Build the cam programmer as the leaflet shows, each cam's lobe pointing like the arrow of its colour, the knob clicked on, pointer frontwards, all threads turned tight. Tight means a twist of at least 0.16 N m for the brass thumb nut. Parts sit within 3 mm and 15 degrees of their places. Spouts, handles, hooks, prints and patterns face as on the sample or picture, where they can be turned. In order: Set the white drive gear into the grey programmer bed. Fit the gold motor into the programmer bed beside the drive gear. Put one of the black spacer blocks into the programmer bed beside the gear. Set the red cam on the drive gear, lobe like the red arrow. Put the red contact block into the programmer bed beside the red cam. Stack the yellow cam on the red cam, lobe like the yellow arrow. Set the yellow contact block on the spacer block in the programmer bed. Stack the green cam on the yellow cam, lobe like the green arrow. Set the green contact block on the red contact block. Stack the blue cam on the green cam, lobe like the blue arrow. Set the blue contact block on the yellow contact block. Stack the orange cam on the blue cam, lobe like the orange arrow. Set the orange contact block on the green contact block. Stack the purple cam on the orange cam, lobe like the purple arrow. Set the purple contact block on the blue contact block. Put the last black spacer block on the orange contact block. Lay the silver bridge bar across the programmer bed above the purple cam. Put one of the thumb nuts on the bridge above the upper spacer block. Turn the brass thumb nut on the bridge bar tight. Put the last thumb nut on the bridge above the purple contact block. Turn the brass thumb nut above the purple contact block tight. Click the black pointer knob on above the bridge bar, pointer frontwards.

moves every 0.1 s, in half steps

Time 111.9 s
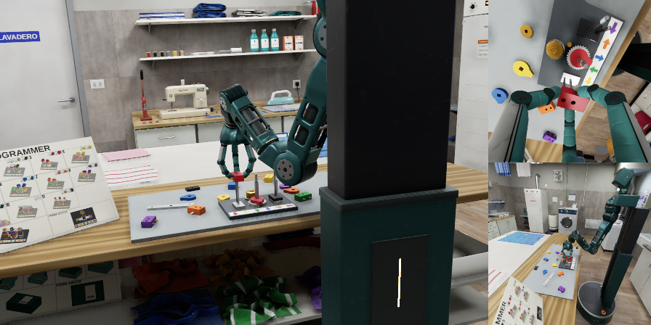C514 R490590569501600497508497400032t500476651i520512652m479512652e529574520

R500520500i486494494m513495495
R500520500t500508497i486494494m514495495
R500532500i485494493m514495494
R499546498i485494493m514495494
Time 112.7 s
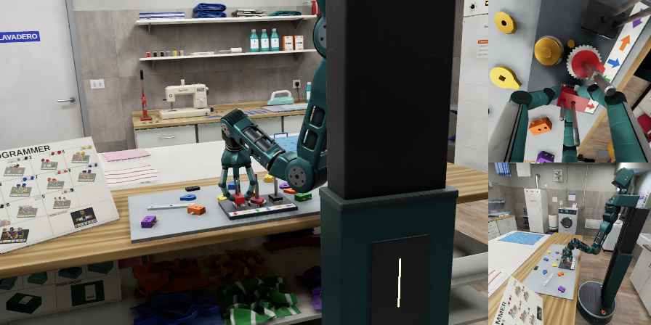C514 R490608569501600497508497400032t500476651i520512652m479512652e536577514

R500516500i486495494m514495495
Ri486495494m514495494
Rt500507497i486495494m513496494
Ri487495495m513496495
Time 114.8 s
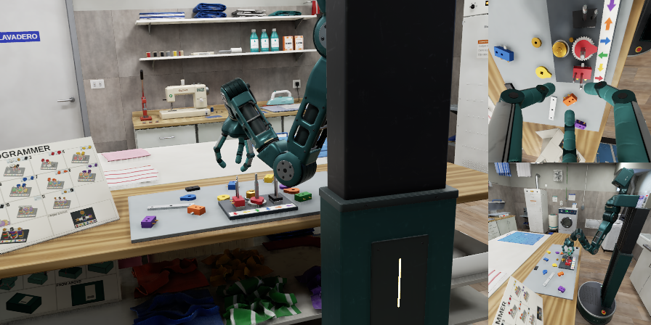C514 R488582572483597515466508406055t500465652i531518652m469518652e529574518

R495492519518578552500
R494494517515576558500
R494494517510570563500
R492494518508566567500
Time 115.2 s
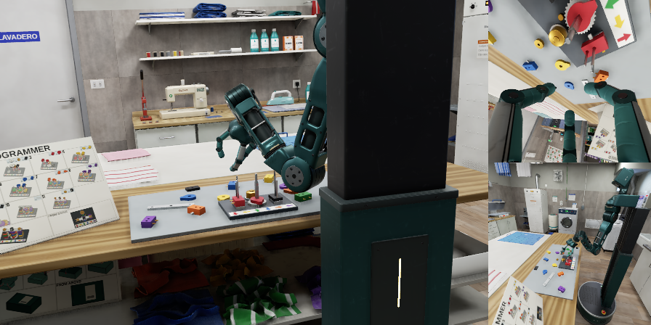C514 R486580577460582541420491441055t500465652i531518652m469518652e534577513

R493496520504562571500
R493496520498560577500
R491494521487558579500
R492492523477554577500
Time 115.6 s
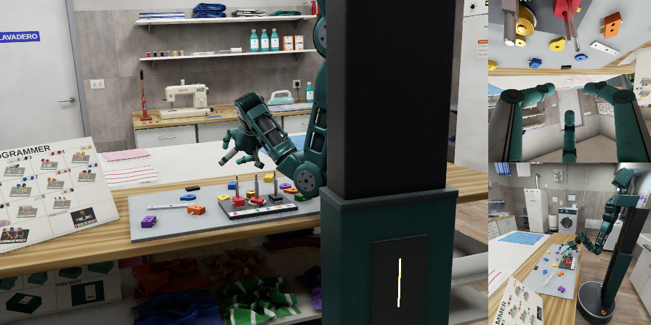C514 R484579581445556562421442481055t500465652i531518652m469518652e540579509

R490494524469550575500
R489496525463546573500
R489500525455546571500
R489504525446544567500
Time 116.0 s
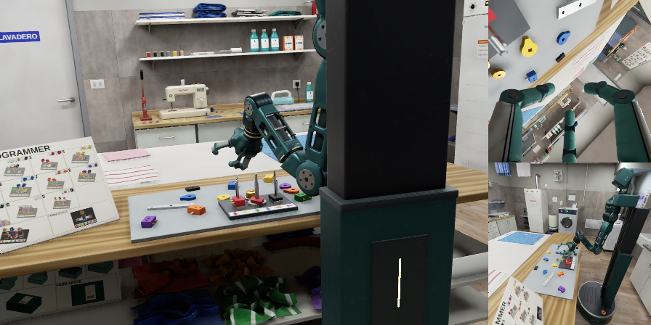C514 R481578587443543570465410526055t500465652i531518652m469518652e542579512

R489512525439544559500
R489520525434546551500
R489532525429548540500
R489542525424550529500
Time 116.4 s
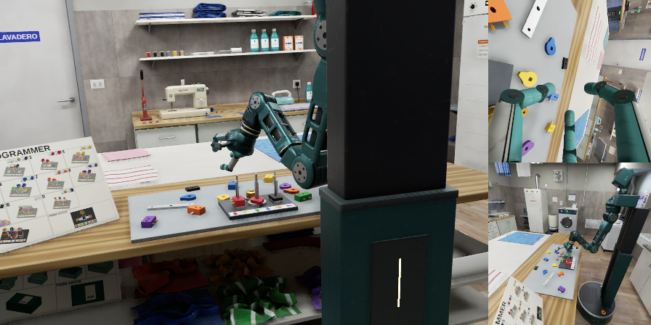C514 R479583592449556566516431570055t500465652i531518652m469518652e540576521

R488552523421552515500
R488558520421550498500
R490558519423550486500
R490554519427548477500
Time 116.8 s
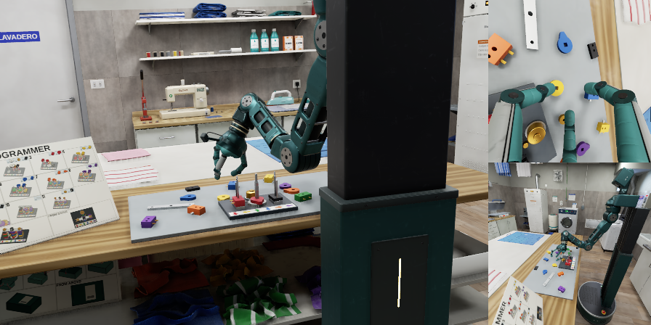C514 R477596596471587539549479585055t500465652i531518652m469518652e533568536

R491550517437544474500
R492544514448536472500
R495534507462524478500
R499524503475514484500
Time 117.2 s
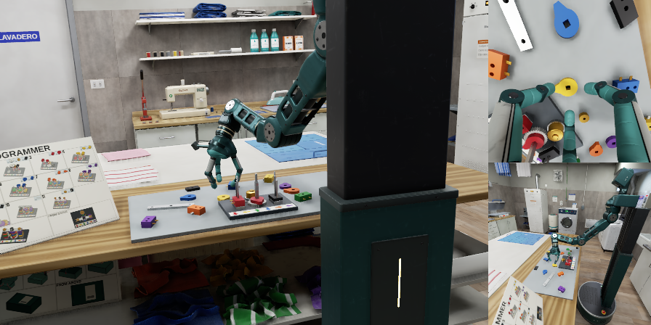C514 R476605599496600505569499573055t500465652i531518652m469518652e523554551

R502514499488506491500
R502504499
hold
hold
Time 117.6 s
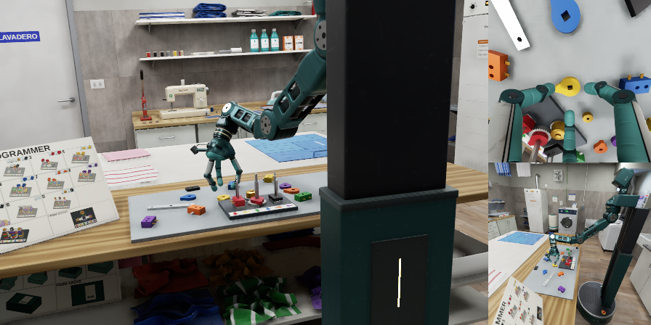C514 R476607598500600500571500571055t500465652i531518652m469518652e522551554

R501518502
R501534502
R500538500
R500532500t500501500i498499500m502499500
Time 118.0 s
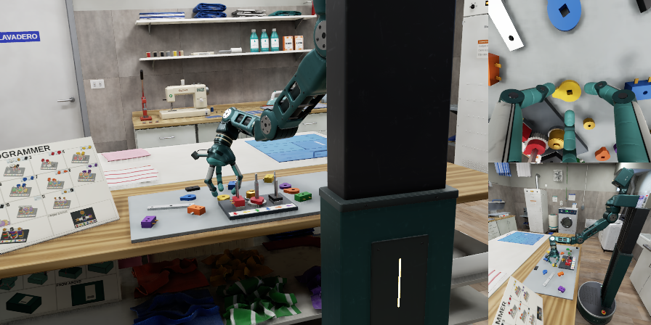C514 R477613598500600500571500571055t500465652i531518652m469518652e522550554

R500522500t500507500i496498500m504498500
R500514500t500504500
Rt500504500i496498500m504498500
R500504500t500503500i496498500m504498500
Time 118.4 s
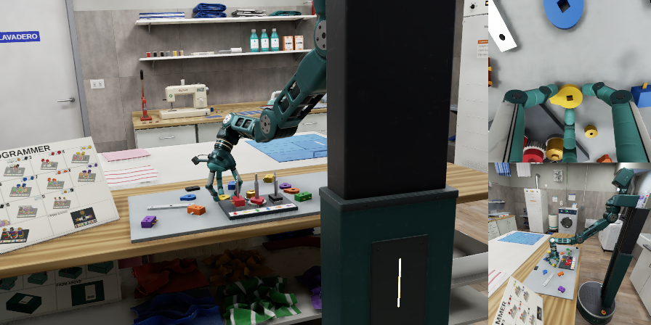C514 R476616599500600500571500571046t500470652i527516652m472516652e522550554

R500504500i496498500m504498500
Rt500499501i499499500m501500500
Rt500507498i488493496m511494496
Rt500518493i476486488m524486489
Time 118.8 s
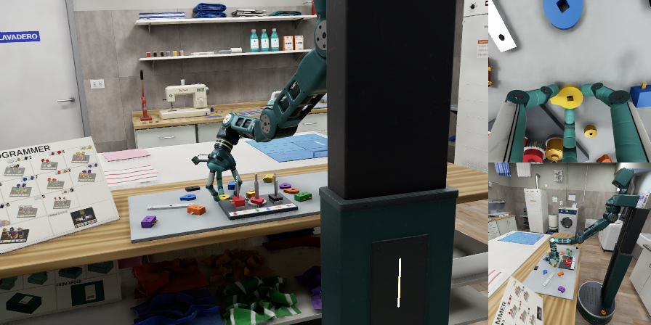C514 R476616599500600500571500571041t500472652i525514652m475514652e522550554

R502500499t500523490i472484484m528484485
R502484499500502500500t500520491i475485486m525486487
R503464498500504500500t500516493i479488489m520488490
R512442489500514500500t500512496i483490493m516491493
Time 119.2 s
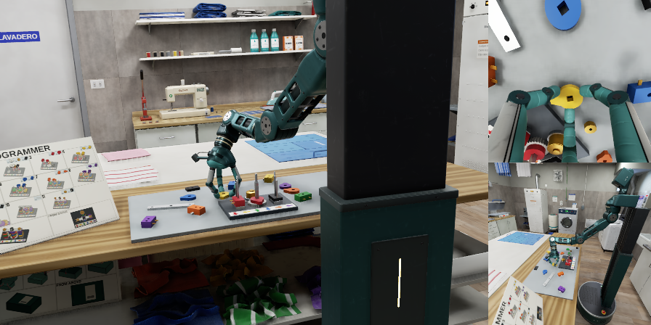C514 R477612599500600500572500570037t500474651i523513652m477513651e522551553

R523426476500528500500t500512495
R535418464500542500500i483490492
R543416458498550501500
R551420448498562501500
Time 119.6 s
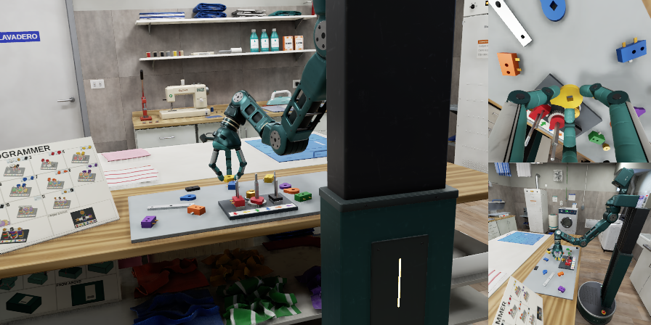C514 R484595592499600501588500547037t500474652i524514652m477513652e529561545

R560426439499576498500
R566444433497582499500
R566466433498582501500
R555486444498570501500
